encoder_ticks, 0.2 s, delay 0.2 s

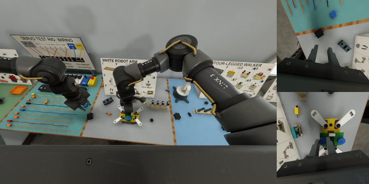R joints 92 -12 -109 100 -71 -2 104, 381 58 907, 0 0 -100, -99 -12 0, 24. L joints 107 49 -127 133 -65 -7 -130, 377 325 946, 0 0 -100, 88 -48 0, 32. Torso joints 785. Base. Head 0 55. Camera 122 -1 1470, 57 0 -82, 0 -100 0
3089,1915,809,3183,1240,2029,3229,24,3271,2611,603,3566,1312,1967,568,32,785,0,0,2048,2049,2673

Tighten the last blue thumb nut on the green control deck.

3064,1923,839,3175,1205,2013,3794,0,3270,2611,603,3564,1312,1967,566,32,785,0,0,2048,2049,2673
